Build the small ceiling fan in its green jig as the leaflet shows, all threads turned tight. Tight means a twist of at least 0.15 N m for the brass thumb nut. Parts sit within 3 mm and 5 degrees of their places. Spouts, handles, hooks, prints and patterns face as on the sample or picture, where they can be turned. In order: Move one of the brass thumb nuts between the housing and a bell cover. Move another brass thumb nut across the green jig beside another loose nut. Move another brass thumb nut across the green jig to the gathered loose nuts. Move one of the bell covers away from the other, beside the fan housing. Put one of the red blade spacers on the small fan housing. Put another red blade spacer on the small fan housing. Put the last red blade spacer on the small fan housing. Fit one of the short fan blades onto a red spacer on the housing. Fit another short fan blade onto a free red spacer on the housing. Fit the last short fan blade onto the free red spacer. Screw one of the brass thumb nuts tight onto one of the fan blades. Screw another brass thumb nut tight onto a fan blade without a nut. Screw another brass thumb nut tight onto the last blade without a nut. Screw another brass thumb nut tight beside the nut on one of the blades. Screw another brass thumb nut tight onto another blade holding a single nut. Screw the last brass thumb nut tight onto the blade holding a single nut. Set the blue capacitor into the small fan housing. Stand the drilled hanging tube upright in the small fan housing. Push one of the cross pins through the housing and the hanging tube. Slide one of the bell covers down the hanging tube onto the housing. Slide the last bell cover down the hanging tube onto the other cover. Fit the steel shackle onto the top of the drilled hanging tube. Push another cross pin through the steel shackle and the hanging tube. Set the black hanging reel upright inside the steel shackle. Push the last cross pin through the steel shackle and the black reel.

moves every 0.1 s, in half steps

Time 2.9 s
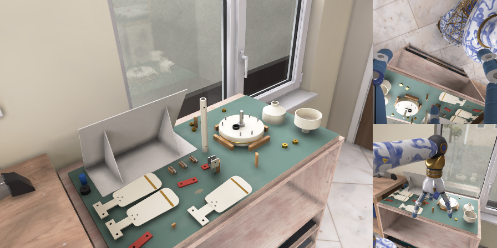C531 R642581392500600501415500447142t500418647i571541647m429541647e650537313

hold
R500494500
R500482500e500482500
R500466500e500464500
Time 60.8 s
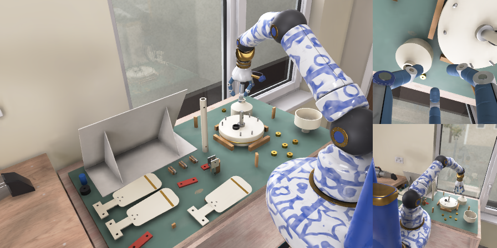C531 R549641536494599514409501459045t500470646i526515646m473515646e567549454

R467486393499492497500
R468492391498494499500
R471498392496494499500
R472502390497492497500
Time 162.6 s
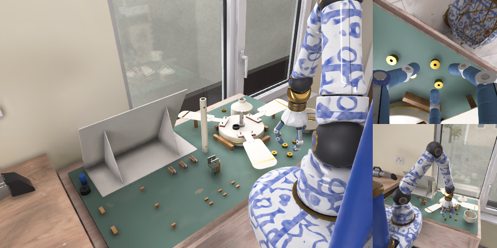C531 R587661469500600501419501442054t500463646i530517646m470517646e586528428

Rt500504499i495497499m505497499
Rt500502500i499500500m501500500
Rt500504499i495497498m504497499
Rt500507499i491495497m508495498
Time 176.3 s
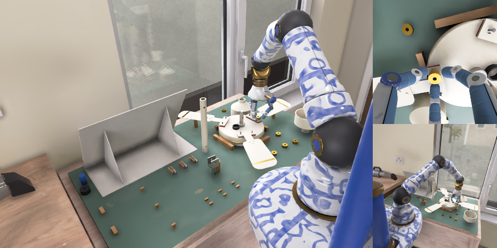C531 R566658517501600500400501503027t500478647i519511647m482511647e569551449

R500500500500388500500
R500500500500386500500
R501498498499388502500e525500501
R501500498497388501500
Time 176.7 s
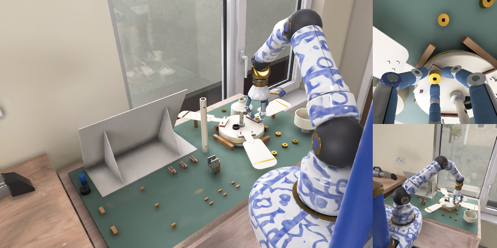C531 R566658517501600500430501428027t500478647i519511647m482511647e575551450

R500500500500388500500t500503500i498498500m502498500
R500500500500388500500t500505500i496497500m504497500
R500500500499396502500t500505500m504497500
R500500500499434502500t500505500i495498500m505497500
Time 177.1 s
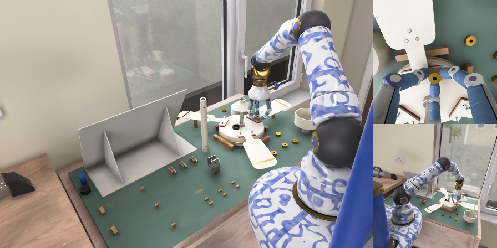C531 R566658518501600500500500400019t500482647i516509647m485508647e581552450

R500500500500474500500t500504498i496498498m504498498
Rt500509495i489494494m512494493
Rt500514492i483490489m518491488
R501498498500510500500t500510495i488493493m513494493
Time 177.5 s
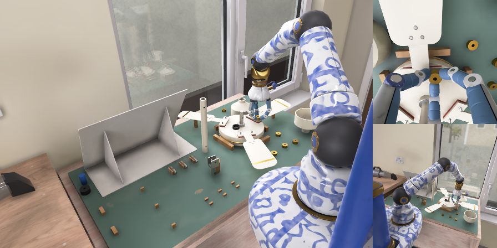C531 R566658518501600500505500400015t500484646i514508646m486507646e582552451

R501498498500548500500i488492493
R500498500500588500500t500510495i487492492m514494493
R500498500500608500500t500512494i484491491m516493491
R500498500501610498500t500514493i482491489m517491490
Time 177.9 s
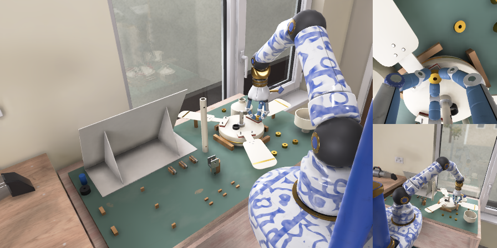C531 R566658518501600500444500417016t500484646i514507646m487507646e578551450

R500498500501612498500i481490488m518491489
R498498499501612498500
R498498499501612498500
R498498499500612500500
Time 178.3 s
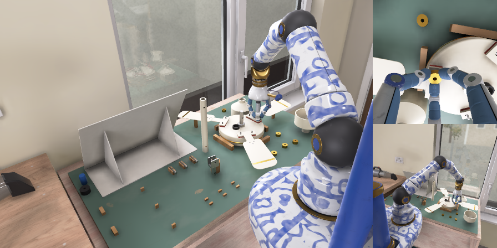C531 R566658518501600500401501485015t500484646i514507646m487507645e572551450

R500498500502612501500
R500498500503612499500
R498498499501612498500
R497498501500612500500
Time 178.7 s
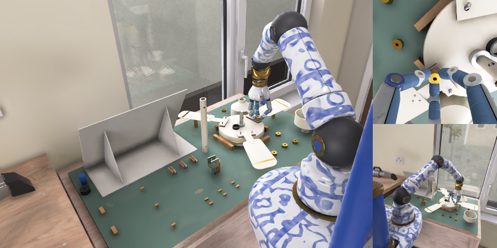C531 R566658518501600500422501562015t500484646i514507646m487507645e565551449

R497498501500612500500
R499498502501612498500
R499498502501612498500
R499498502502612501500
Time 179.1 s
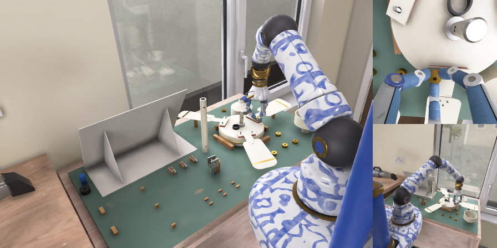C531 R566658518501600500493500600015t500484646i514507645m487507645e559553449

R499498502502612501500
R499498502503612499500
R499498502501612498500
R499498502501612498500
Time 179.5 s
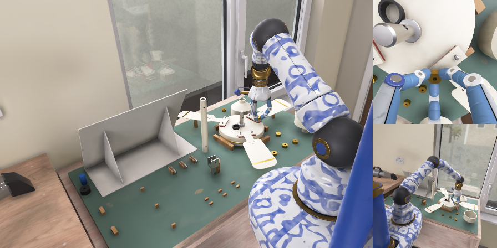C531 R566658517501600500569500572015t500484646i514507645m486506646e553555448

R499498502503610499500
R500498500503612499500
R500498500500612500500
R500498500500612500500e468520498
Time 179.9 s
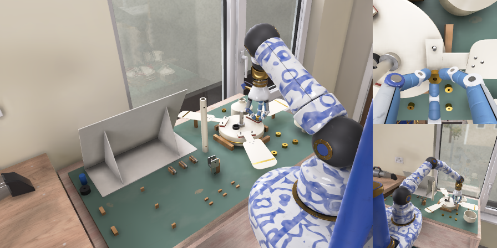C531 R566658517500600500600500498015t500484646i514508645m486507646e547557448

R502498501501612498500
R502498501501614498500
R500496500503614499500
R500498500503612499500t500511494i486492492m514494492
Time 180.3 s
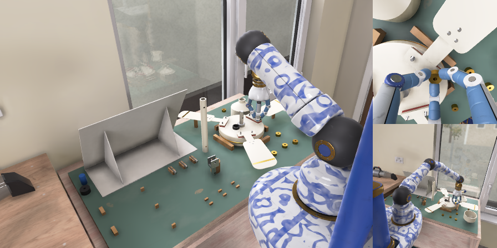C531 R566658517501600500573500432015t500484646i514508645m487507646e541561447

R500498500501612498500t500504499i495497498m505498498
R500496500500606500500t500499500i500501500m499500500
R503498499500564500500t500498500i500501500
R503498499500524500500t500498499i501501499m498500499
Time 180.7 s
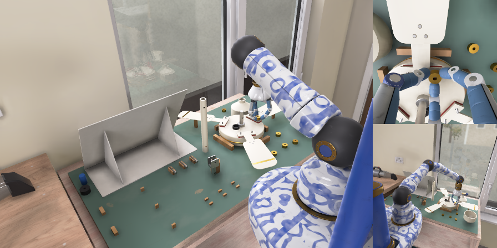C531 R566658517501600501514501401019t500482646i515508646m485508646e538564447

Rt500498499i501501499m498501499
R500500500
R498500499500492500500t500499500
R500500500500454500500i501501501m499501501e504498501
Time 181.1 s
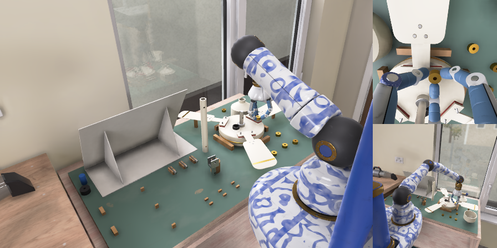C531 R566658517501600501517501402022t500480646i516509645m483509645e538564447

R500500500498412499500t500499501i502501501m499501501
R500500500498392499500m499501501
R500498500500388500500t500499501
R501500498499388502500m499501500
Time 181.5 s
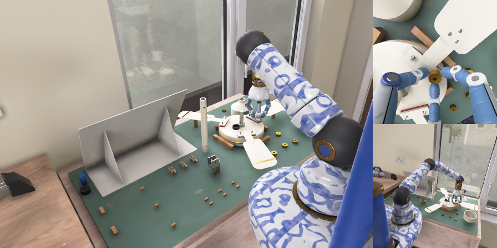C531 R566658517501600501575499434025t500479647i518510646m482510646e541561447

R501500498499386502500t500499500
R502500501499386502500
R502498501500390500500
R500498500500388500500e521488502
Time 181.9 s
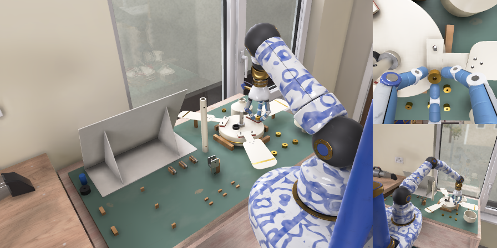C531 R566658517501600501599499512026t500478647i518510646m481510646e548557448

R498498499498388499500
R500500500498390499500
R500500500499388502500
R502500501499388502500
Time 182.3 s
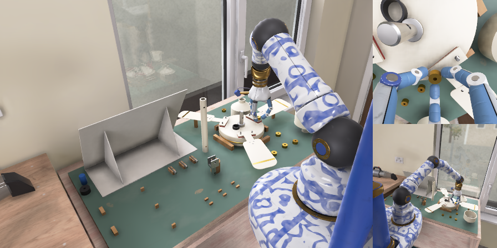C531 R566658517501600501550499587027t500478647i518510646m481510646e553554448

R500498500497388501500
R500498500498388499500
R500500500500388500500
R500500500499388502500
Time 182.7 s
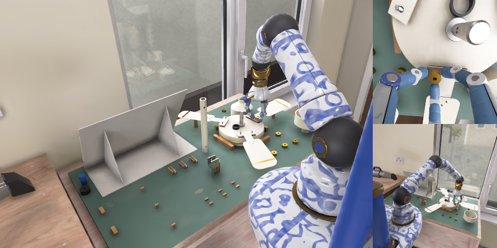C531 R566658517501600501470500595027t500478647i518510646m481510646e559552448

R500500500497386501500
R500500500497388501500
R500500500499390502500
R500498500499388502500
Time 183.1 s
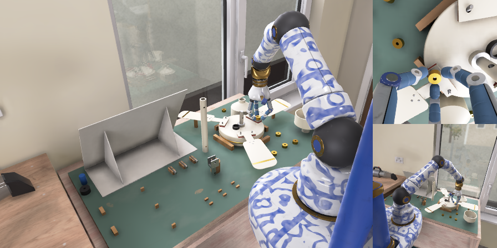C531 R566658518501600500409500542027t500478647i518510646m481510646e567551449

R500498500500388500500e523496501
R500500500500388500500
R499500497499388502500
R501500498499390502500
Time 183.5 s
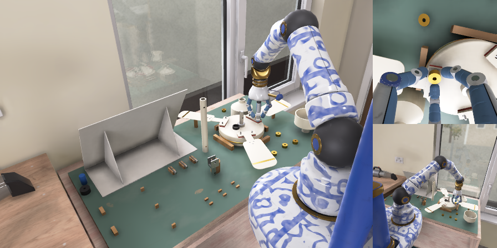C531 R566658517501600500404501471027t500478647i518510646m481510646e573551450

R500500500500390500500
R500500500500388500500
R500500500500388500500t500503500i498499500m502499500
R502500501500390500500t500505500i496498500m504498500
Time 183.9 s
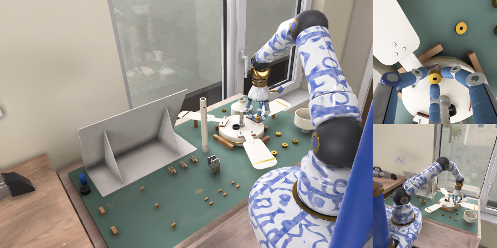C531 R566658517501600501456501410026t500479647i518510646m481510646e580551450

R500500500499396502500t500505500
R500498500499432502500t500505500i496498500m504498500
R500498500500476500500t500501500i501500500m504498500
Rt500505498i494496497m507496497
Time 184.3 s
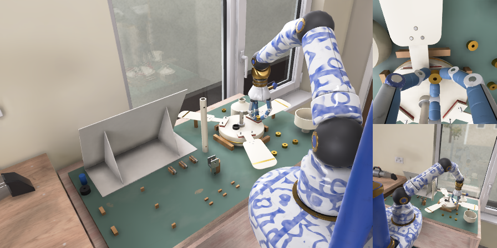C531 R566658518501600501506501400019t500483647i515509647m485508647e584552451

Rt500510495i487492493m512493493
R501500498500510500500t500511494i486492492m512493492
R501500498500546500500m512493493
R498498499500588500500t500511495
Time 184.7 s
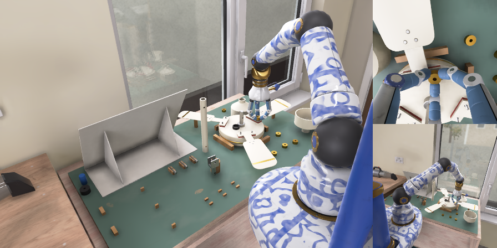C531 R566658517501600501483501401016t500484646i514507646m486508646e583552451

R498498499500608500500t500511495i486494493m513493493
R498498499501612498500t500513493i484493491m515491491
R498498499501612498500t500515493i482492490m516490490e460494497
R500498500500612500500t500515492i481492489m517489489
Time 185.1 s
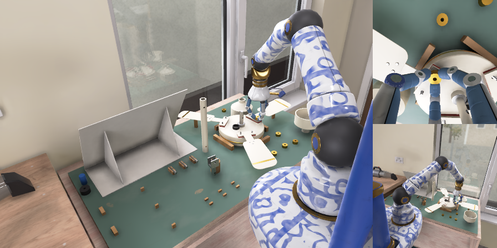C531 R566658517501600500416501446015t500484646i514507646m487508646e576551450

R498498499500612500500
R498498499501612498500
R498498499501612498500
R498498499500612500500
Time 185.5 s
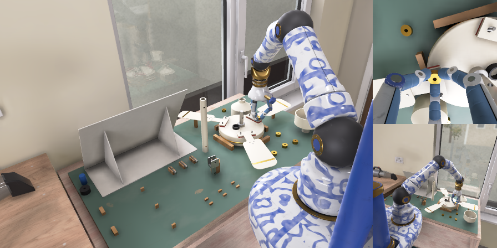C531 R566658517501600500403501525015t500484646i514507645m486508646e569551450

R498498499500612500500
R498498499501612498500
R500498500501612498500
R500498500503610499500i481493490m517489489
